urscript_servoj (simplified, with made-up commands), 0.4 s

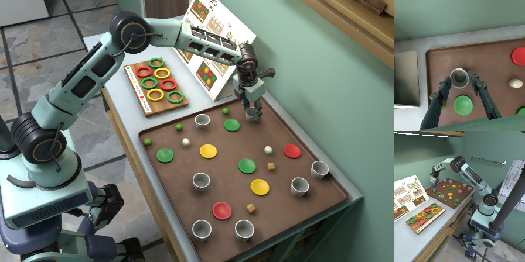R joints -14 50 -26 72 31 47 -28, 723 -6 54, 29 3 -96, 15 -99 1, 50. Torso joints 289. Base. Camera 135 -652 918, 31 57 -76, 89 -45 4
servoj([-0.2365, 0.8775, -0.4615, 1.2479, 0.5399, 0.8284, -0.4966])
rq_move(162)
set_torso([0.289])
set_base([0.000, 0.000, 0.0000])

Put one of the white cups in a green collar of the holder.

servoj([-0.2542, 0.8012, -0.4762, 1.2227, 0.4962, 0.9203, -0.4765])
rq_move(172)
set_base([0.000, 0.000, 0.0001])
